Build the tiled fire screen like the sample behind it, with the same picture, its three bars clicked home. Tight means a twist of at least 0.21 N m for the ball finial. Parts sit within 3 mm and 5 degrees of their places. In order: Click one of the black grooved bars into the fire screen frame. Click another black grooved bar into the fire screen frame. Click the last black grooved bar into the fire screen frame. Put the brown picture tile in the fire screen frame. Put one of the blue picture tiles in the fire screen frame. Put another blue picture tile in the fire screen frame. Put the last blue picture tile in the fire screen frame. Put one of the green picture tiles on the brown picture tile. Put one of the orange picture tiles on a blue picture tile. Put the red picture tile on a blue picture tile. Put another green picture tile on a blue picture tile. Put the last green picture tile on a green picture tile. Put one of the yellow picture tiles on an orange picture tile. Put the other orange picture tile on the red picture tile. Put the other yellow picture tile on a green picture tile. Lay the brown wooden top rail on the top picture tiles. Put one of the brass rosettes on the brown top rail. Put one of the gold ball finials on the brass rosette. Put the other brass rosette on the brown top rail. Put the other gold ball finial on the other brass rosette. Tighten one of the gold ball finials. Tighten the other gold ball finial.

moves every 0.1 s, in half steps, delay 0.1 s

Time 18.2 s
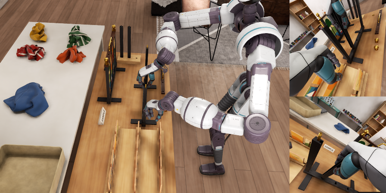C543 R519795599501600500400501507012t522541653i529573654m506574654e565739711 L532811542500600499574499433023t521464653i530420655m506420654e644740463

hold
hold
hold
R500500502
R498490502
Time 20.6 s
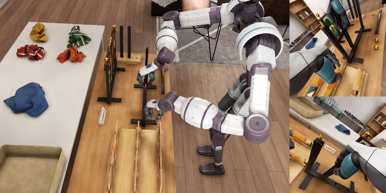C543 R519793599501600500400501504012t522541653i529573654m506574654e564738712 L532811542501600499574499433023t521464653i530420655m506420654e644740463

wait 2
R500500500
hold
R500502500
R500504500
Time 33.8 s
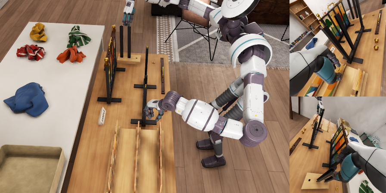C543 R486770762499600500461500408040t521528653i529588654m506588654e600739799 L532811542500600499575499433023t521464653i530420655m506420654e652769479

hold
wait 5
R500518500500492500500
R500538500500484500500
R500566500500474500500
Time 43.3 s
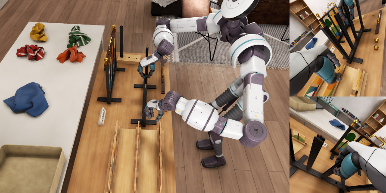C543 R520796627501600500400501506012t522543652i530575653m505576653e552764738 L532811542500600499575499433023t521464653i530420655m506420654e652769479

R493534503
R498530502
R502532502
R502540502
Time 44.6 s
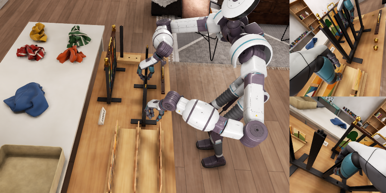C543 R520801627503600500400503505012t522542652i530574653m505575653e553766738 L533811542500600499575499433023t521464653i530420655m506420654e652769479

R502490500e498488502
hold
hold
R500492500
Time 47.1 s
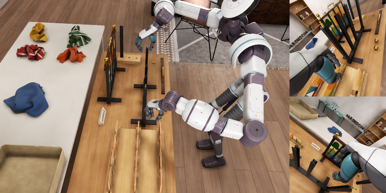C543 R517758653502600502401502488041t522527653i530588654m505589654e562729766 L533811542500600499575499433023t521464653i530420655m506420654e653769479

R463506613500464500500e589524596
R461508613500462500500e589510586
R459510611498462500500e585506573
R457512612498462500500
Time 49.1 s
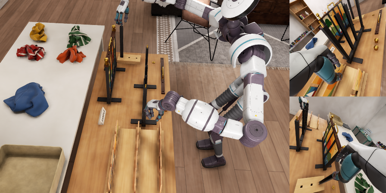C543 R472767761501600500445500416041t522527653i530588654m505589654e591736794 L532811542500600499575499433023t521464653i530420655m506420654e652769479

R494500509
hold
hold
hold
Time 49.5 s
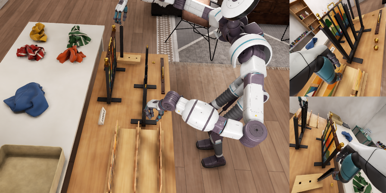C543 R470767764500600501445501416041t522527653i530588654m505589654e589736792 L532811542500600499575499433023t521464653i530420655m506420654e652769479

R500516500500490500500
R498534500500480500500
R498556500500470500500
R496564499502464500500
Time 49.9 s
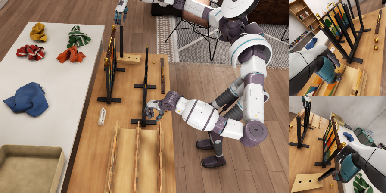C543 R470770764500600501450501413041t522527653i530588654m505589654e588737791 L533811542500600499575499433023t521464653i530420655m506420654e652769479

R498570498502460500500
R498570498500460500500
R498574500500460498500
R498576500500464498500m501499500e462518461
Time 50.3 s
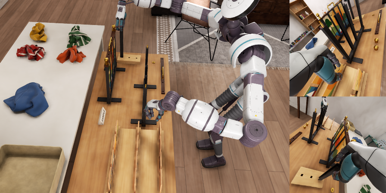C543 R470784764499600501475501403041t522527653i530588654m505589654e582742786 L532811542500600499575499433023t521464653i530420655m506420654e652769479

R498576500502474498500t500504500i500497500m501496500
R500570500502486500500
R500556500i500496500m500496500
R502542502t499503500i500497500m500497500
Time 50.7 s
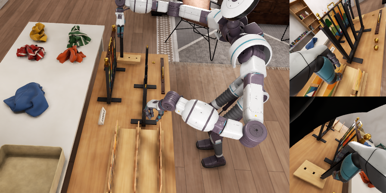C543 R469799764500600502494501400035t522530653i530586654m506585654e576747780 L532811542500600499575499433023t521464653i530420655m506420654e652769479

R500522502t499499500i500501500m500501500
R500508500t500506499i500497500m500499500
Rt500500501i500500501
Rt500503500i500496500m500496500
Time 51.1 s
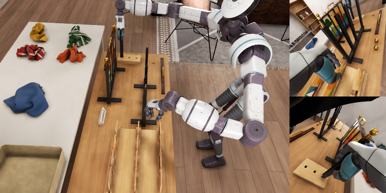C543 R470804764499600502494502400032t521532653i530584654m506584654e576749779 L532811542500600499575499433023t521464653i530420655m506420654e652769479

Rt500503501i500495500m500496501
Rt500504500i500494500m500496501
Rt500504500i500495500m500495500
Rt500505500i500495500m500494500
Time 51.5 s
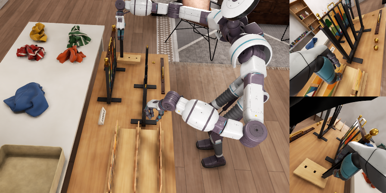C543 R470804764499600502494502400023t522536653i530579655m506580655e576749779 L532811542500600499575499433023t521464653i530420655m506420654e652769479

Ri500495500m500494500
Rt500501500i500495500m500495500
Rt500508497i500495498m500498498
Rt502519494i499489496m500495497
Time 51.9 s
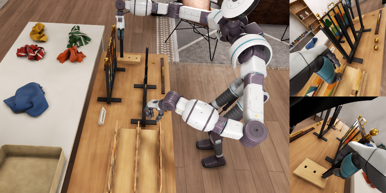C543 R470804764499600502494502400015t522539654i530574655m506574655e576749779 L532811542500600499575499433023t521464653i530420655m506420654e652769479

Rt503529489i499484493m500493496
hold
Rm500491496
Ri500484494
hold
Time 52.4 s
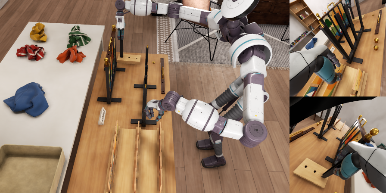C543 R470804764500600502494502400012t521541653i530573654m506574654e576749779 L532811542500600499575499433023t521464653i530420655m506420654e652769479

hold
R500478500
R500458500500500500500
R502444498
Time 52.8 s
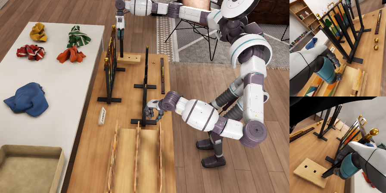C543 R470803764500600502494502400012t521541653i531573654m505574654e576749779 L532811542500600499575499433023t521464653i530420655m506420654e652769479

R507448493500504500500
R518454475502514500500e533484534
R530458454502524500500e554486552
R542462432500532500500e569488560
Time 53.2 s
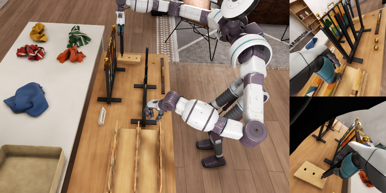C543 R471793762499600503490503401012t521541653i531573654m505574654e579745783 L532811542500600499575499433023t521464653i530420655m506420654e652769479

R547464415498536500500
R543464400498540502500
R538464393498540502500
R535464390498540502500
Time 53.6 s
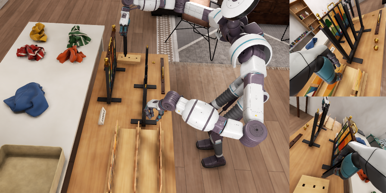C543 R479786747500600504467504406012t521541653i531573654m505574654e591743793 L532811542500600499575499433023t521464653i530420655m506420654e652769479

R533466388498540502500e520484515
R531466388498542502500e512482510
R531466388498542502500e500484502
R531468388498540502500e489492494
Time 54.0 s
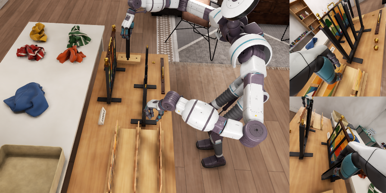C543 R485780725500600504442503419012t521541653i531573654m505574654e596740796 L532811542500600499575499433023t521464653i530420655m506420654e652769479

R531474386498540500500e478494486
R533480388498540500500
R535486390498540502500
R538500395500542502500
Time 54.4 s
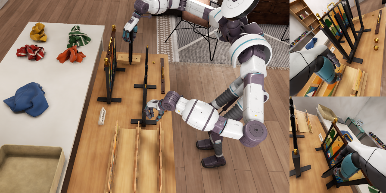C543 R491774702501600503421503438012t521541653i531573654m505574654e592739794 L532811542500600499575499433023t521464653i530420655m506420654e652769479

R542506398500542500500
R546518398500542500500e446510456
R547528400500542500500
R551540405500542500500
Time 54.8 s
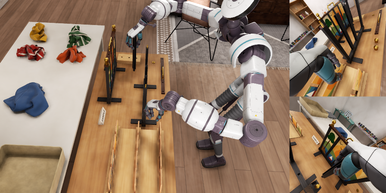C543 R499776681501600502407502463012t521541653i531573654m505574654e582741787 L532811542500600499575499433023t521464653i530420655m506420654e652769479

R552546409500540500500
R552556418500538500500
R551558427500536500500e449536431
R540548444500528500500
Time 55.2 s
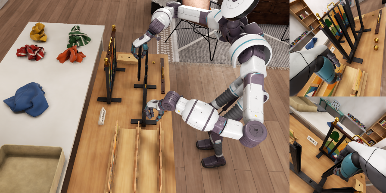C543 R509785663501600501400501490012t521541653i531573654m505574654e570747774 L532811542501600499575499433023t521464653i530420655m506420654e652769479

R529534462502518500500
R515518482
hold
hold
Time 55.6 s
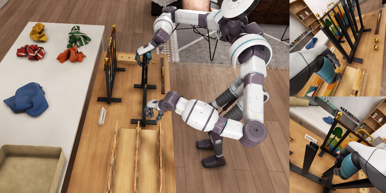C543 R515793654501600502400501505012t521541653i531573654m505574654e564752765 L532811542500600499575499433023t521464653i530420655m506420654e652769479

hold
hold
hold
hold
R511498498
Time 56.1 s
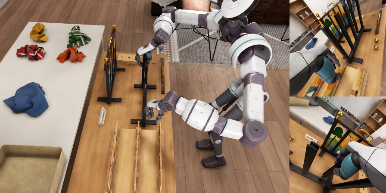C543 R515793655501600502400501505012t521541653i531573654m505574654e564752765 L532811542500600499575499433023t521464653i530420655m506420654e652769479

R521498495500502500500
R527500494
R527500494
Ri499483493m501491496
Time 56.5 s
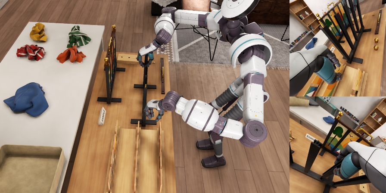C543 R519793654501600502400501506012t521541653i531573654m505574654e564753764 L532811542500600499575499433023t521464653i530420655m506420654e652769479

R506498499
hold
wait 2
R502500500
R502504500
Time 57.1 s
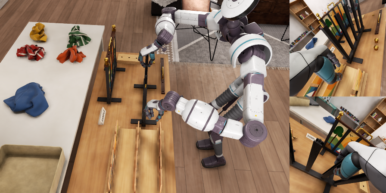C543 R521793654501600502400501506012t521541653i531573654m506574654e564753764 L532811542500600499575499433023t521464653i530420655m506420654e652769479

R502506500
R500504500
R500504500
R500506500
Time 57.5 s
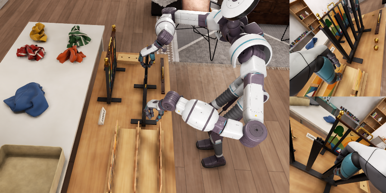C543 R521794654501600502400501506012t521541653i531573654m506574654e564754764 L532811542500600499575499433023t521464653i530420655m506420654e652769479

R500510500
R500510500
hold
R500502500
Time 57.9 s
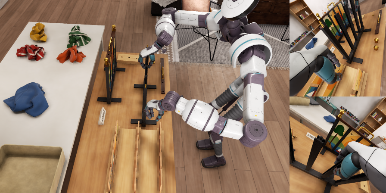C543 R521796654501600502400501506012t521541653i531573654m506574654e565755765 L532811542500600499575499433023t521464653i530420655m506420654e652769479

hold
hold
R498514502498498498500e505498507
R497528504e509504510
R497534504e509512510
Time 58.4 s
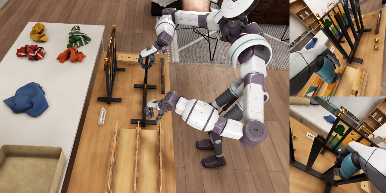C543 R521797654502600501400502505012t521541653i531573654m506574654e565755765 L532811542500600499575499433023t521464653i530420655m506420654e652769479

R500530502498500500500e507514505
R500530500
R500538500
R500538500
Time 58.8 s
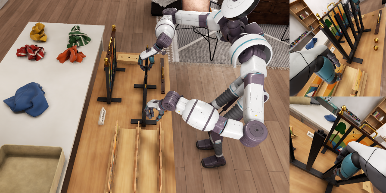C543 R520801654502600500400502505012t521541653i531572654m506573654e566756766 L533811542500600499575499433023t521464653i530420655m506420654e652769479

hold
hold
hold
hold
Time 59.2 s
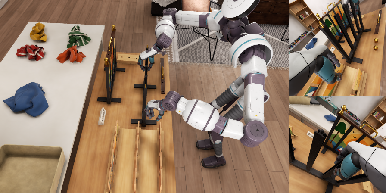C543 R520801654502600500400502505012t521540652i531572654m506573653e566757766 L533811542500600499575499433023t521464653i530420655m506420654e652769479

R500524500
R500512500
R500500500
R500492500
R502490500
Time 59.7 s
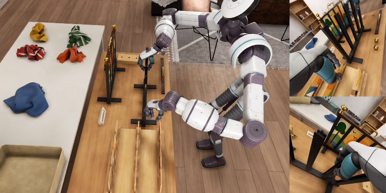C543 R520801654503600501400503505012t521540652i531572654m506574654e566757766 L532811542500600499575499433023t521464653i530420655m506420654e652769479

hold
hold
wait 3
Le501522508
Le499548520
